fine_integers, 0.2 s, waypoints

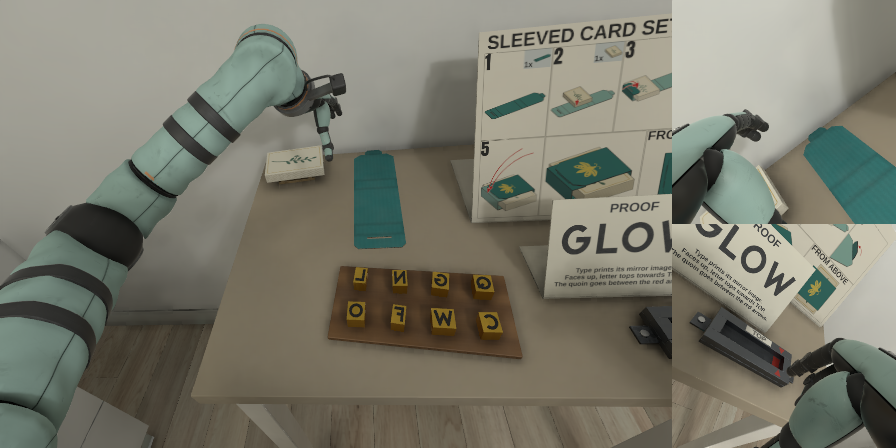R 449 -336 97, 0 0 -100, 100 0 0, 60, tips 13 -10 103, 13 89 104, 5 36 63. L 697 249 134, 9 -26 -96, -96 -27 -2, 81, tips 13 31 89, 18 -110 90, 3 -111 91. Base. Head 22 30. Camera 225 33 439, 63 32 -70, 36 -93 -11
44948,-33627,9737,-22210,-22181,38,6043,1280,-1049,10326,1316,8884,10393,540,3626,6288,69708,24902,13449,23668,-17906,3478,8060,1256,3135,8904,1779,-10997,8974,330,-11058,9105,0,0,0,3802,5202

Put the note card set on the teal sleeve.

44916,-33652,9719,-22204,-22196,9,6089,1258,-1031,10331,1347,8900,10425,543,3625,6276,71287,35420,8957,24960,-16381,3460,8060,1279,3108,8901,1768,-10934,9048,334,-11085,9069,50,-57,-5,3807,5205
